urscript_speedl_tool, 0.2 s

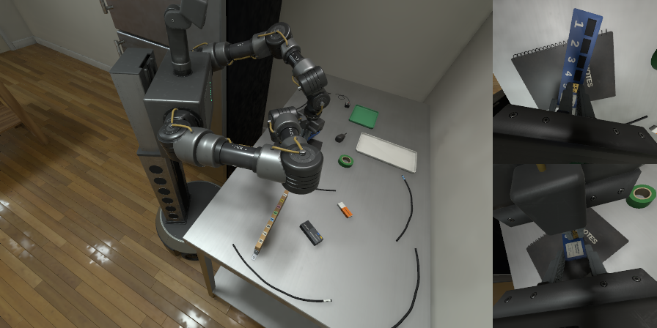R 261 678 723, 53 71 46, 66 0 -75, 39. L 298 673 745, 0 100 0, 66 0 -75, 9. Base. Camera 1639, 5 76 65, 100 -6 0

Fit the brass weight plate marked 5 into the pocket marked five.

speedl(in_tool([0.000, 0.000, 0.000, 0.00, 0.00, 0.00]), a=5) # right
rq_move(187) # right
speedl(in_tool([0.000, 0.000, 0.000, 0.00, 0.00, 0.00]), a=5) # left
rq_move(208) # left
set_base([0.000, 0.000, 0.00])
